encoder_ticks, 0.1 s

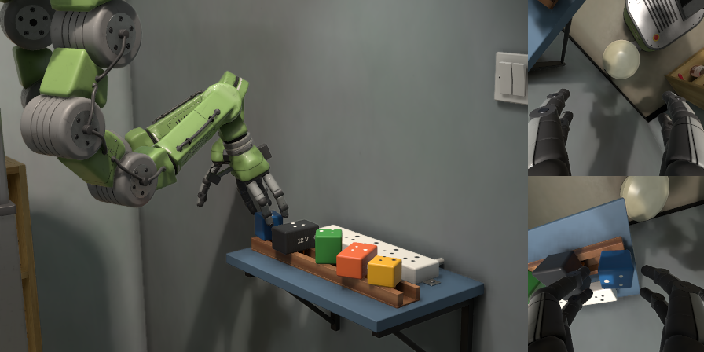R joints -25 -32 68 77 130 115 82, 479 -67 87, 38 -5 -93, 14 99 0, 72, tips 18 -44 147, 18 44 147, -18 44 147, -18 -44 147. L joints -9 7 24 87 105 165 77, 502 131 62, 0 0 -100, -80 60 0, 126, tips 18 74 147, 18 -74 147, -18 -74 147, -18 74 147. Torso joints 707. Base. Camera -418 -1612 614, 48 84 -25, 86 -50 -2
1760,1685,2823,2919,3529,3352,2987,72,18,-44,147,18,44,147,-18,44,147,-18,-44,147,1946,2133,2316,3041,3240,3926,2924,126,18,74,147,18,-74,147,-18,-74,147,-18,74,147,707,0,0,2048

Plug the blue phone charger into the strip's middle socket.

1759,1692,2789,2921,3549,3314,3013,66,18,-43,147,18,39,147,-18,39,147,-18,-39,147,1946,2134,2316,3041,3240,3926,2924,126,18,74,147,18,-74,147,-18,-74,147,-18,74,147,707,0,0,2048
